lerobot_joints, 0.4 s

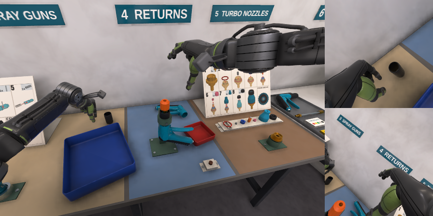R joints 163 45 -146 121 53 -26 86, 520 -159 1119, 55 19 -81, 77 27 58, 96, tips 15 -12 123, 23 106 124, 6 106 126, -10 40 66, -21 40 59. L joints 79 25 -71 55 55 -64 31, 706 204 839, 0 1 -100, -100 -1 0, 12, tips 15 -28 125, 17 -65 127, 6 -44 71, -10 -41 63, -21 -40 57. Torso joints 298. Base. Head -11 35. Camera 109 -18 1283, 80 -16 -58, -20 -98 0
{"right_j1.pos": 162.7, "right_j2.pos": 44.9, "right_j3.pos": -146.0, "right_j4.pos": 120.8, "right_j5.pos": 52.9, "right_j6.pos": -26.3, "right_j7.pos": 85.9, "right_grip.pos": 100, "right_thumb_x.pos": 15.4, "right_thumb_y.pos": -12.2, "right_thumb_z.pos": 122.8, "right_index_x.pos": 23.5, "right_index_y.pos": 106.1, "right_index_z.pos": 123.9, "right_middle_x.pos": 6.0, "right_middle_y.pos": 105.8, "right_middle_z.pos": 125.7, "right_ring_x.pos": -9.8, "right_ring_y.pos": 40.2, "right_ring_z.pos": 66.0, "right_little_x.pos": -21.2, "right_little_y.pos": 39.6, "right_little_z.pos": 59.1, "left_j1.pos": 79.5, "left_j2.pos": 24.8, "left_j3.pos": -70.7, "left_j4.pos": 55.0, "left_j5.pos": 54.7, "left_j6.pos": -64.1, "left_j7.pos": 31.4, "left_grip.pos": 12, "left_thumb_x.pos": 14.8, "left_thumb_y.pos": -27.7, "left_thumb_z.pos": 124.8, "left_index_x.pos": 16.6, "left_index_y.pos": -65.5, "left_index_z.pos": 127.4, "left_middle_x.pos": 6.4, "left_middle_y.pos": -43.7, "left_middle_z.pos": 71.1, "left_ring_x.pos": -9.7, "left_ring_y.pos": -40.7, "left_ring_z.pos": 62.6, "left_little_x.pos": -21.4, "left_little_y.pos": -40.0, "left_little_z.pos": 56.7, "t1.pos": 298.1, "forward.pos": 0.0, "left.pos": 0.0, "turn_left.pos": 0.0, "pan.pos": -11.4, "tilt.pos": 35.5}

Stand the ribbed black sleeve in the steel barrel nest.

{"right_j1.pos": 162.7, "right_j2.pos": 44.9, "right_j3.pos": -146.1, "right_j4.pos": 120.8, "right_j5.pos": 52.9, "right_j6.pos": -26.3, "right_j7.pos": 85.9, "right_grip.pos": 100, "right_thumb_x.pos": 15.4, "right_thumb_y.pos": -12.3, "right_thumb_z.pos": 122.7, "right_index_x.pos": 23.6, "right_index_y.pos": 106.2, "right_index_z.pos": 123.9, "right_middle_x.pos": 6.0, "right_middle_y.pos": 106.0, "right_middle_z.pos": 125.7, "right_ring_x.pos": -9.8, "right_ring_y.pos": 40.3, "right_ring_z.pos": 65.7, "right_little_x.pos": -21.9, "right_little_y.pos": 39.6, "right_little_z.pos": 58.6, "left_j1.pos": 81.3, "left_j2.pos": 23.1, "left_j3.pos": -70.2, "left_j4.pos": 53.7, "left_j5.pos": 54.9, "left_j6.pos": -65.9, "left_j7.pos": 31.1, "left_grip.pos": 37, "left_thumb_x.pos": 14.8, "left_thumb_y.pos": -11.9, "left_thumb_z.pos": 123.7, "left_index_x.pos": 15.7, "left_index_y.pos": -82.4, "left_index_z.pos": 125.2, "left_middle_x.pos": 6.4, "left_middle_y.pos": -43.7, "left_middle_z.pos": 74.6, "left_ring_x.pos": -9.7, "left_ring_y.pos": -40.6, "left_ring_z.pos": 65.7, "left_little_x.pos": -21.1, "left_little_y.pos": -40.1, "left_little_z.pos": 58.0, "t1.pos": 298.1, "forward.pos": 0.0, "left.pos": 0.2, "turn_left.pos": 0.0, "pan.pos": -11.4, "tilt.pos": 35.5}
